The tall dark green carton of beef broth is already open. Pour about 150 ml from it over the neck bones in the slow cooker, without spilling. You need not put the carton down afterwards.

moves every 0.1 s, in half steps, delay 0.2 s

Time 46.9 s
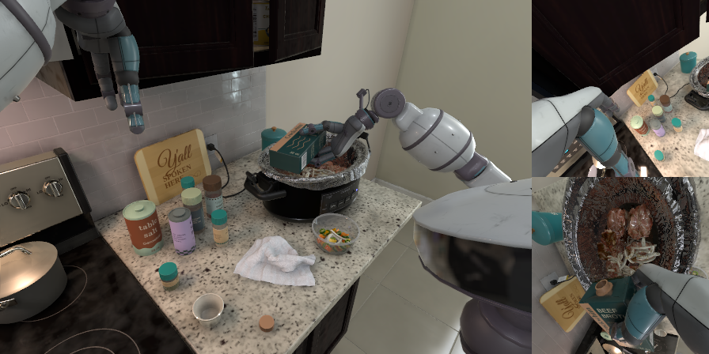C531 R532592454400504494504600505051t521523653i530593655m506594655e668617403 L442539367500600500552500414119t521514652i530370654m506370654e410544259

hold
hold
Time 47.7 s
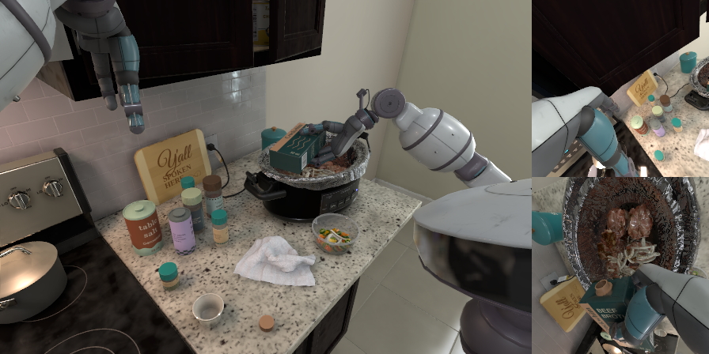C531 R532592454400504494504600505051t521522653i530593655m506594655e668617403 L442539367500600500552500414119t521514652i530370654m506370654e410544259

R500492500504500498500
R500484500508500494500
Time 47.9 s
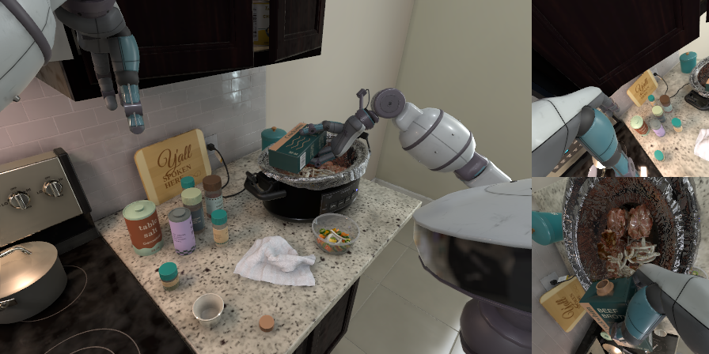C531 R532592454400505495504600506051t521522653i530593655m506594655e668617403 L442539367500600500552500414119t521514652i530370654m506370654e410544259

R500478500514500490500
R502472502520500486500
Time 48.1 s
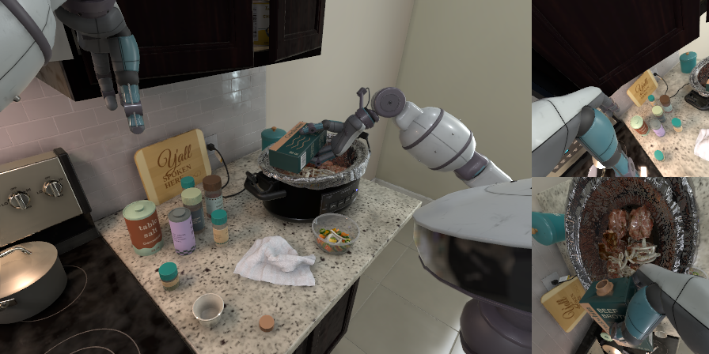C531 R532591454400507495506599508051t521522653i530593655m506594655e668616403 L442539367500600500552500414119t521514652i530370654m506370654e410544259

R502468504522500484500
R502464504524500482500
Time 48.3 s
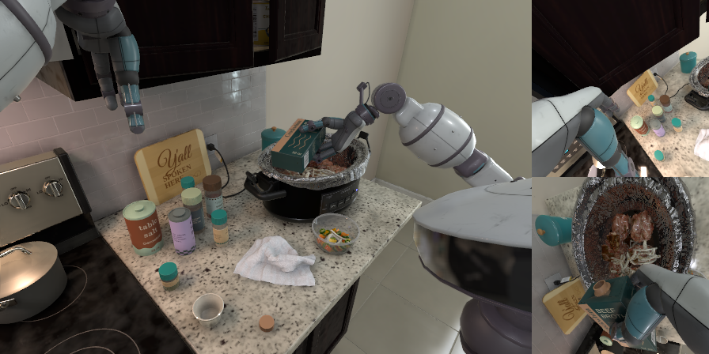C531 R532588454401512495511598515051t521522653i530593654m506594655e666613405 L442539367500600500552500414119t521514652i530370654m506370654e410544259

R504464504526500482500
R504466504526500482500
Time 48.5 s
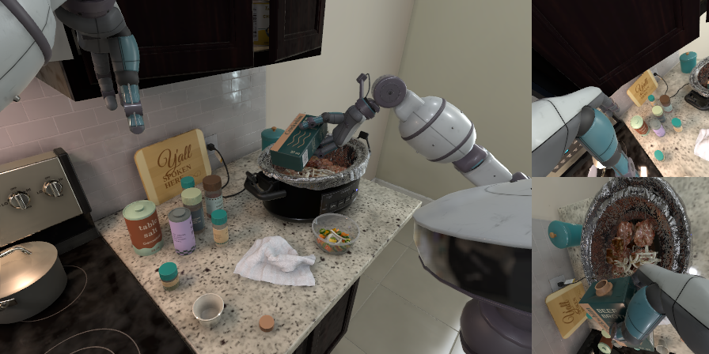C531 R532585455402519496517596524051t520522653i530593655m506594655e664610406 L442539367500600500552500414119t521514652i530370654m506370654e410544259

R504468504526500482500
R504468506526500482500
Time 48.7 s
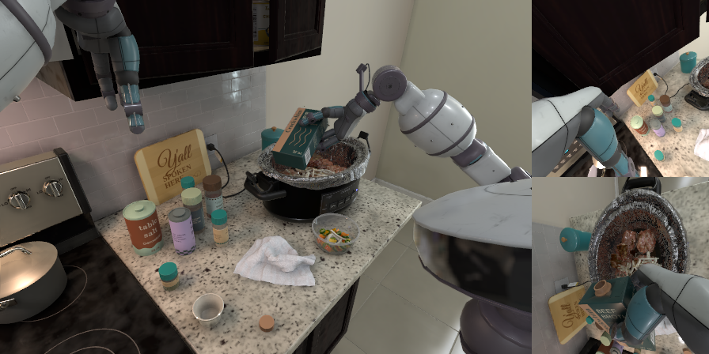C531 R533582455403526498524591533051t520522653i530593655m506594655e663607408 L442539367500600500552500414119t521514652i530370654m506370654e410544259

R504470508526500484500
R506472508526502484500
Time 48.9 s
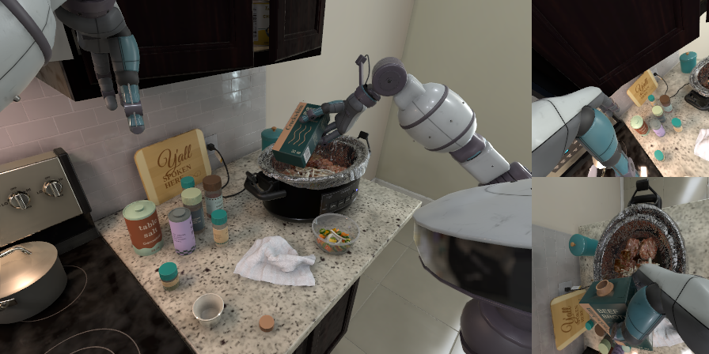C531 R533579456405532501530586541051t520522653i530593655m506594655e661604409 L442539367500600500552500414119t521514652i530370654m506370654e410544259

R506474506526502482500
R506476506526500482500
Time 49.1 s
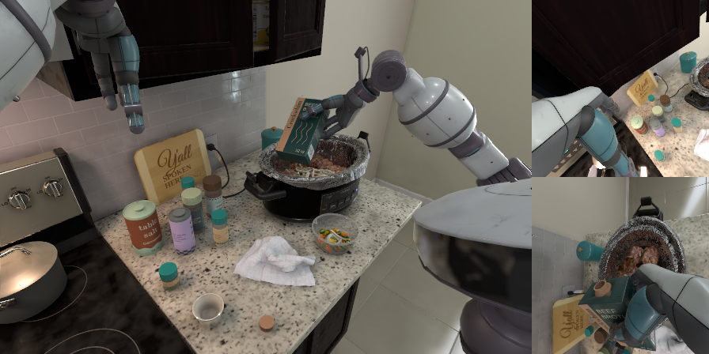C531 R534577457407538504535580549051t520522653i530593655m506594655e660602410 L442539367500600500552500414119t521514652i530370654m506370654e410544259

R506478508526500482500
R506480510526500482500e494474504
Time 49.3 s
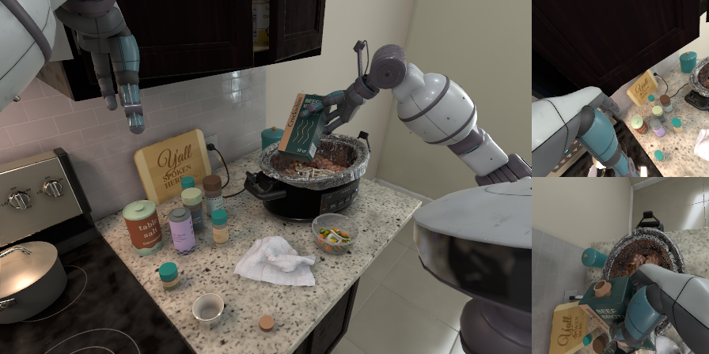C531 R535574458410543508540572557051t520522653i530593655m506594655e658599411 L442538367500600500552500414119t521514652i530370654m506370654e410544259

R508482510526500482500
R508484510526500484500
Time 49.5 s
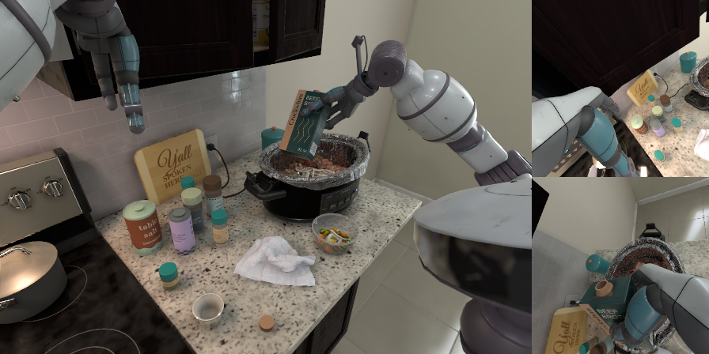C531 R536573459413548513545563563051t520522653i530593655m506594655e658597411 L442539367500600500552500414119t521514652i530370654m506370654e410544259

R508488508526502484500
R508488508526502482500
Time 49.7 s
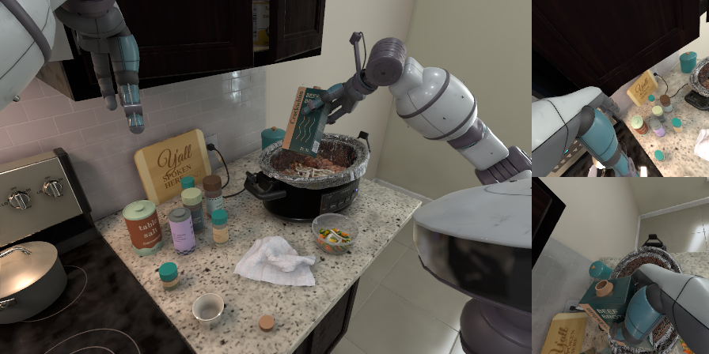C531 R537571460417552517548554569051t520522653i530593655m506594655e658595411 L442539367500600500552500414119t521514652i530370654m506370654e410544259

R508490506526500482500
R508492500526500482500
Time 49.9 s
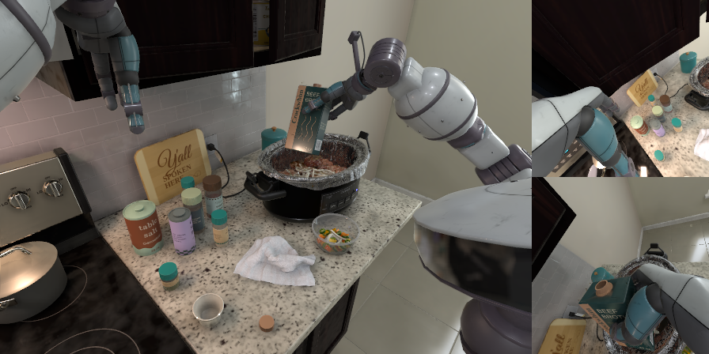C531 R538570462420556523552544573051t520522653i530593655m506594655e657594411 L442539367500600500552500414119t521514652i530370654m506370654e410544259

R510496496526500482500
R510496494524500484500
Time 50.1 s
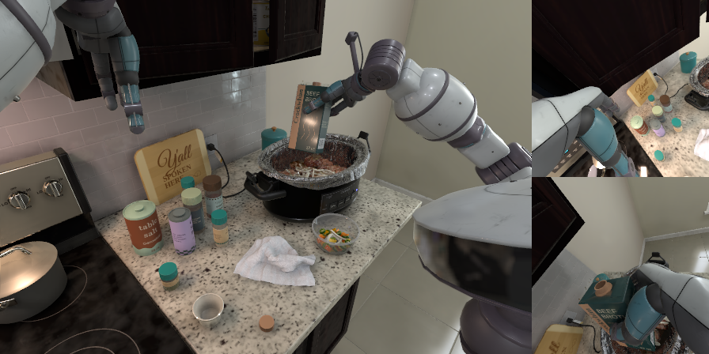C531 R539570462424559528554533577051t520522653i530593655m506594655e657593411 L442539367500600500552500414119t521514652i530370654m506370654e410544259

R510496494524500484500
R508496494522500486500e510492496
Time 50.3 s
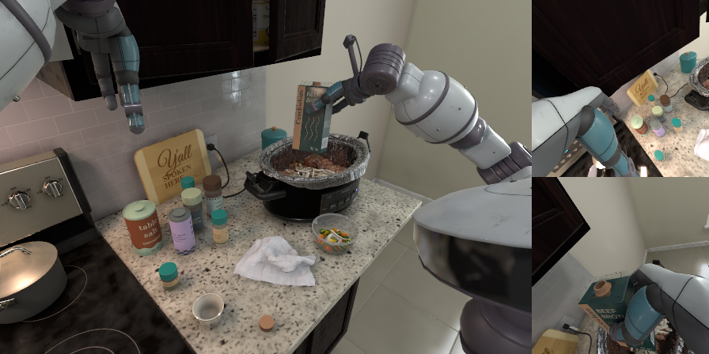C531 R540570462428561534556523580051t520522653i530593655m506594655e658593411 L442539367500600500552500414119t521514652i530370654m506370654e410544259

R508496494518500488500e508492496
R506498496512500492500e510494496
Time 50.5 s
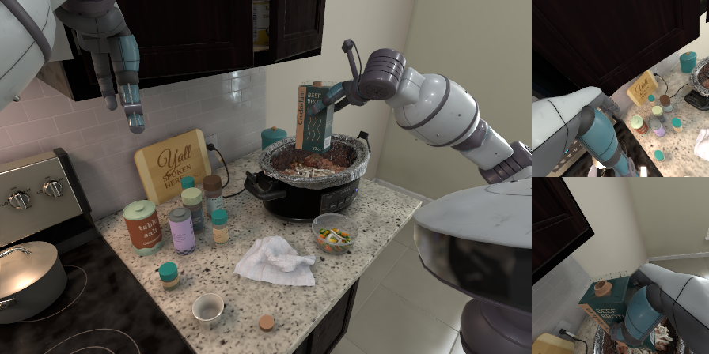C531 R541569462431562539557513581051t520522653i530593655m506594655e659592410 L442539367500600500552500414119t521514652i530370654m506370654e410544259

R504498498506500496500
R502500500502500498500
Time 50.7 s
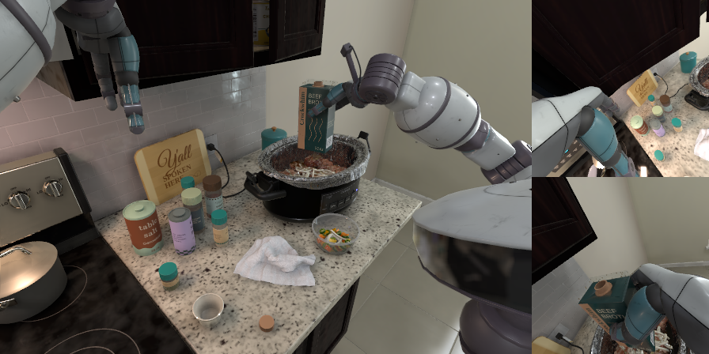C531 R541569461434562542557507582051t521522653i530593655m506594655e660591410 L442538367500600500552500414119t521514652i530370654m506370654e410544259

hold
hold
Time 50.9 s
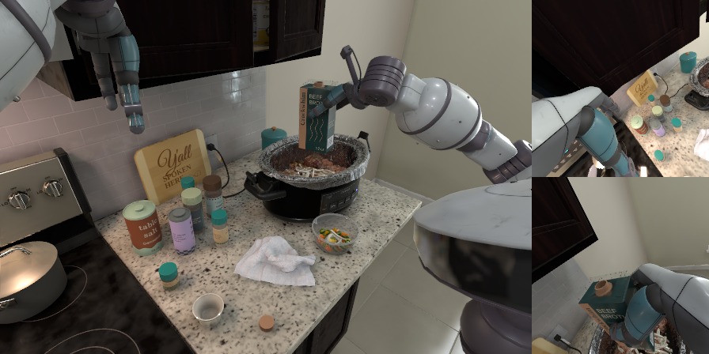C531 R542569461434562542557505582051t521522653i530593655m506594655e660591410 L442538367500600500552500414119t521514652i530370654m506370654e410544259

hold
R500498498
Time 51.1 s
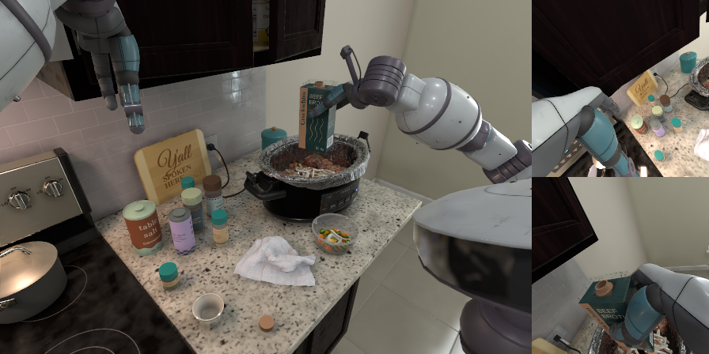C531 R542569461434562542557505582051t521522653i530593655m506594655e660591410 L442539367500600500552500414119t521514652i530370654m506370654e410544259

hold
hold
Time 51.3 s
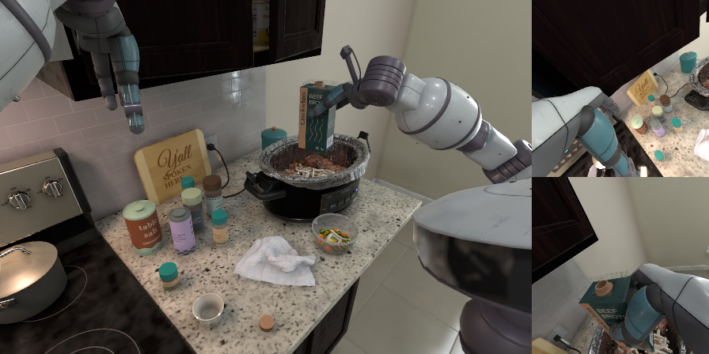C531 R542569461434562542557505582051t521522653i530593655m506594655e660591410 L442539367500600500552500414119t521514652i530370654m506370654e410544259

Rt502528494
hold
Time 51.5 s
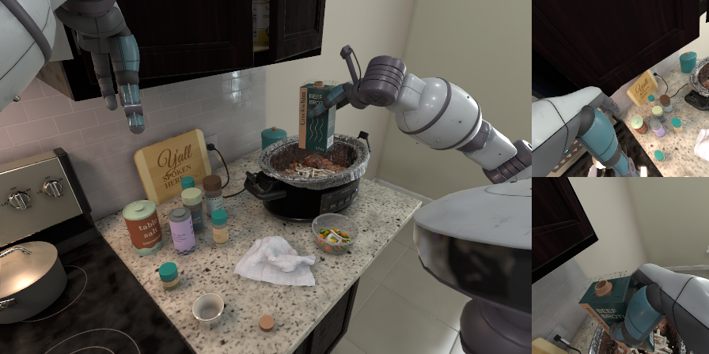C531 R542569461434562542557505582051t521522653i530593655m506594655e660591410 L442538367500600500552500414119t521514652i530370654m506370654e410544259

hold
hold
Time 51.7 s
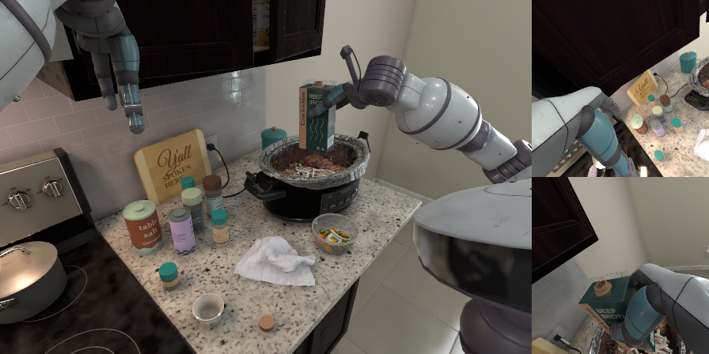C531 R542569461434562542557505582051t520522653i530592655m506594655e660591410 L442539367500600500552500414119t521514652i530370654m506370654e410544259

hold
hold
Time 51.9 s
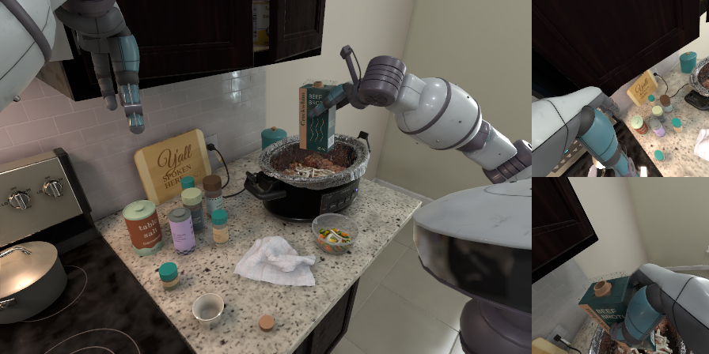C531 R542569461434562542557505582051t520522653i530592655m506594655e660591410 L442539367500600500552500414119t521514652i530370654m506370654e410544259

hold
hold
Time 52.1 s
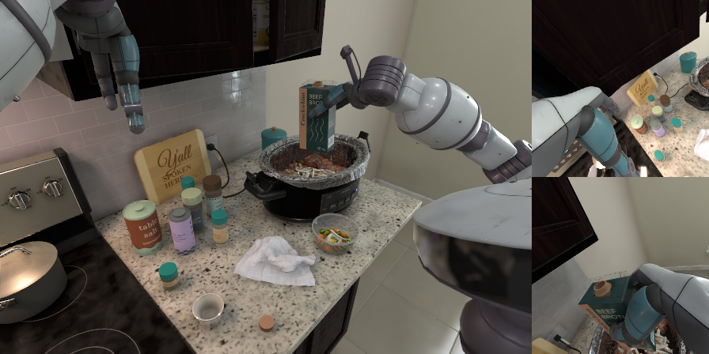C531 R542569461434562542557505582051t520522653i530592655m506594655e660591410 L442539367500600500552500414119t521514652i530370654m506370654e410544259

hold
hold
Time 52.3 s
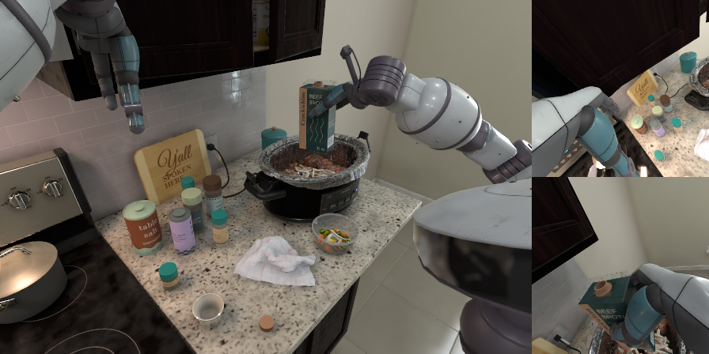C531 R542569461434562542557505582051t520522653i530592655m506594655e660591410 L442539367500600500552500414119t521514652i530370654m506370654e410544259

hold
hold
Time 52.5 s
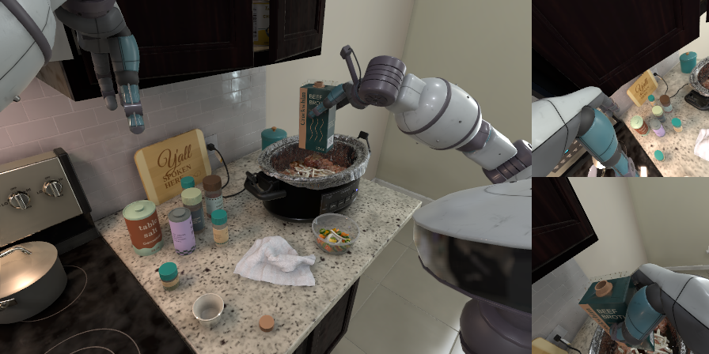C531 R542569461434562542557505582051t520522653i530592655m506594655e660591410 L442539367500600500552500414119t521514652i530370654m506370654e410544259

hold
hold
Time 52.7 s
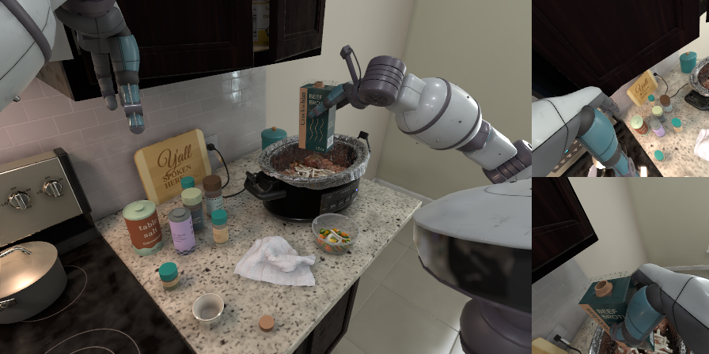C531 R542569461434562542557505582051t520522653i530592655m506594655e660591410 L442539367500600500552500414119t521514652i530370654m506370654e410544259

done
